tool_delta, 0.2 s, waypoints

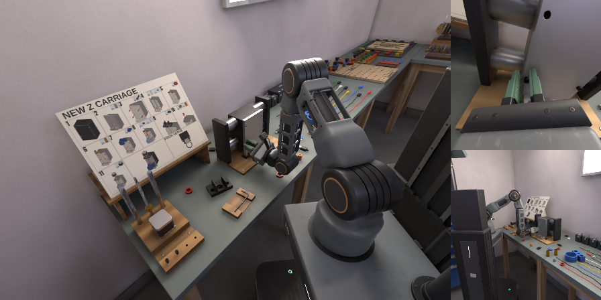R 56 553 750, -71 0 71, 65 -41 65, 15. Base. Camera 637, -5 61 79, 100 8 0

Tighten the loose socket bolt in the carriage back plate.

R500500500500501446500 B500500500
